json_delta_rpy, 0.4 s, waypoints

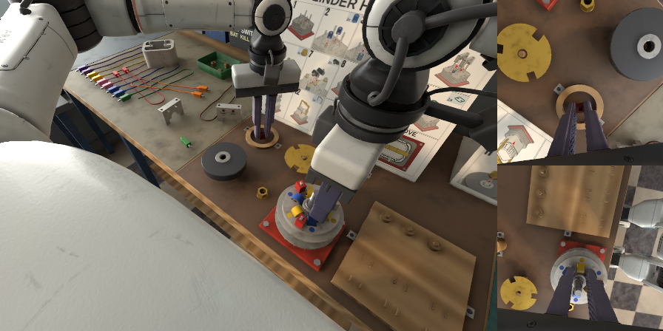R 337 62 944, 0 0 -100, -100 1 0, 21. L 484 280 872, 0 0 -100, -75 66 0, 13. Base. Camera 130 47 1252, 50 39 -77, 61 -79 0

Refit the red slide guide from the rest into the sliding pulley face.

{"right": {"position": {"x": 0.0, "y": -0.2, "z": 18.6}, "grip": 0.22}, "left": {"position": {"x": -0.2, "y": -1.5, "z": 10.3}, "rotation": {"roll": 0.0, "pitch": 0.0, "yaw": -0.3}, "grip": 0.07}}
